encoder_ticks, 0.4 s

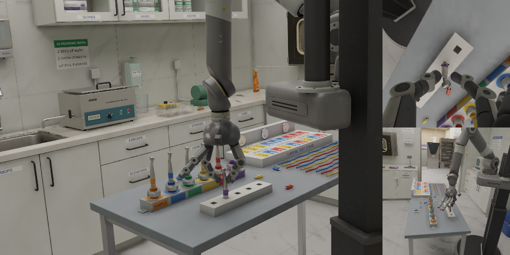R joints -41 43 -7 131 36 9 -63, 369 207 922, 0 0 -100, 52 85 0, 18, tips 0 -22 176, 30 125 157, 0 19 178, -30 122 159. Torso joints 941. Base. Camera -856 693 1338, 94 -30 -19, -31 -95 -6
1580,2535,1964,3542,2452,2151,1336,18,0,-22,176,30,125,157,0,19,178,-30,122,159,941,0,0,2048

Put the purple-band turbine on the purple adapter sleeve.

1589,2541,1974,3542,2456,2140,1336,0,0,-13,174,30,121,159,0,7,174,-30,123,158,941,0,0,2048
